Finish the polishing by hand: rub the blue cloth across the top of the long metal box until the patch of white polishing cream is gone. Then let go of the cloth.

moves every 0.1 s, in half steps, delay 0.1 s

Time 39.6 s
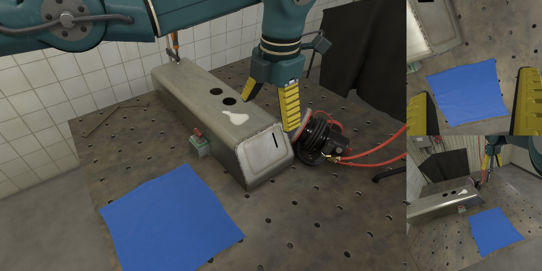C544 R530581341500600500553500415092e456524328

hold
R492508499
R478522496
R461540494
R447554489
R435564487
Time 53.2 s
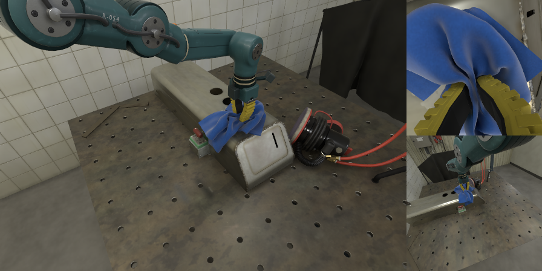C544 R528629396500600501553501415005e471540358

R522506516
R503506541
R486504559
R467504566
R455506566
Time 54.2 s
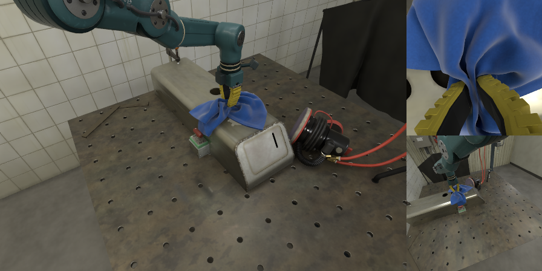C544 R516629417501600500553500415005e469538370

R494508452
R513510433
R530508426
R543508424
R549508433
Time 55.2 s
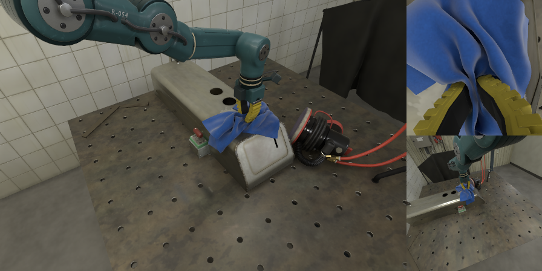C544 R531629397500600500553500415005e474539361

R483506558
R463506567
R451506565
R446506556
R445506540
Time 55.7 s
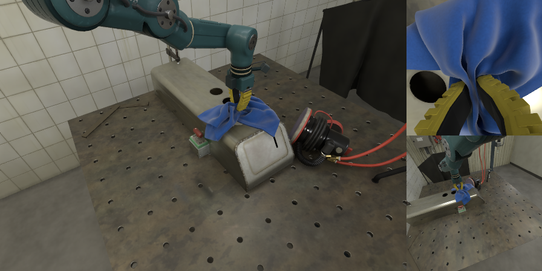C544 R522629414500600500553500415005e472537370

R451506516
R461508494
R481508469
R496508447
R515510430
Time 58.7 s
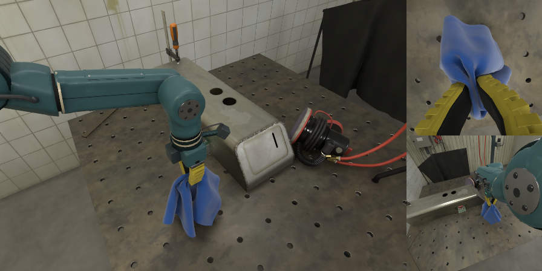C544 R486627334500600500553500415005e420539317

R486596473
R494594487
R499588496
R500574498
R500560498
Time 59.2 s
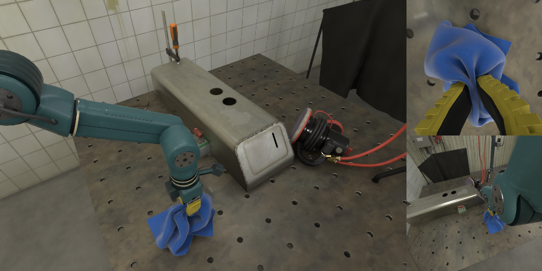C544 R484652328500600500553500415005e424548321

R500542500
R500526500
hold
R500502500
hold
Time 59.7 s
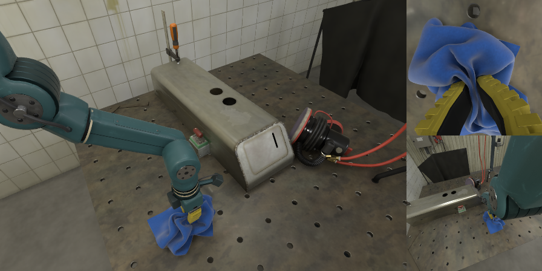C544 R484660328500600499553500415005e429552323

hold
hold
R500498500500500500537
R500496500500500500540
R500496500500500500540
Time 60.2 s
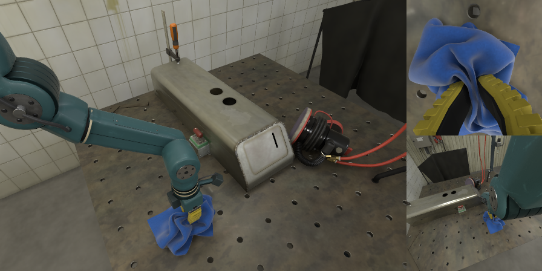C544 R484660328500600499553499415012e428552323

R500494500500500500540
R500492500500500500540
R500488500500500500540
R502482500500500500538
R502472500
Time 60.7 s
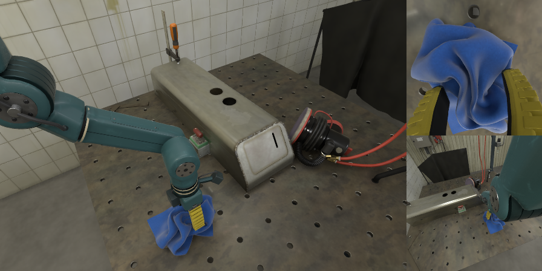C544 R484657328500600499553499415074e427551322

R504456501
R508440499
R516428501
R518424501e485486495
R518432501
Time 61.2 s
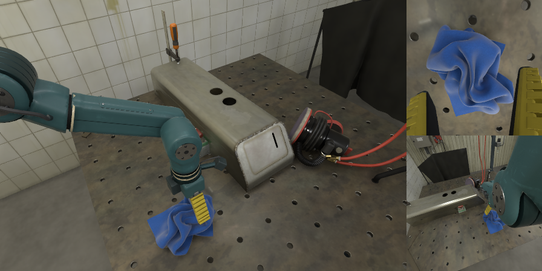C544 R486642328501600500553499415092e423546321

R518446501
R514462500
R510474500
R506486499
hold
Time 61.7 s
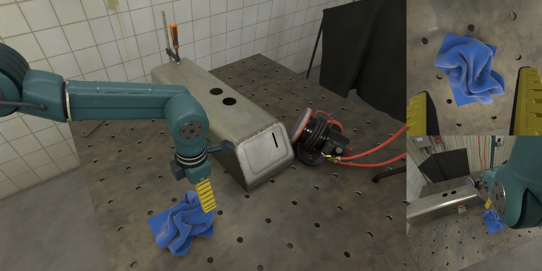C544 R490630328500600500553499415092e421544321

hold
hold
hold
hold
hold
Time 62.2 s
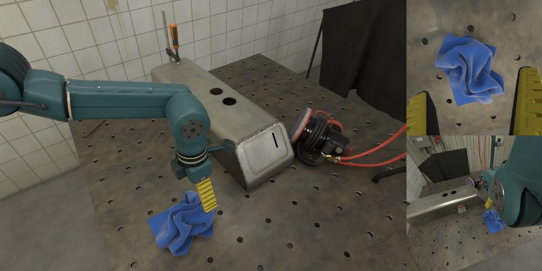C544 R490630328500600499553499415092e421544321

hold
hold
hold
hold
hold
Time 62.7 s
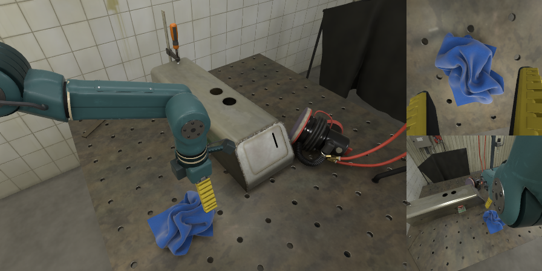C544 R490630328500600499553499415092e421544321

hold
hold
hold
hold
hold
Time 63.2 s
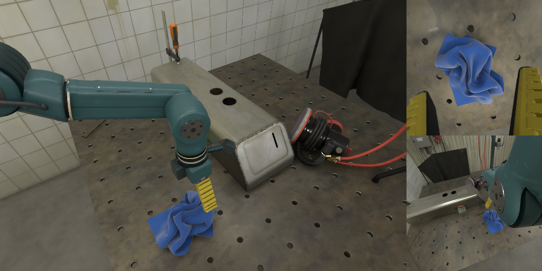C544 R490630328500600499553499415092e421544321

done
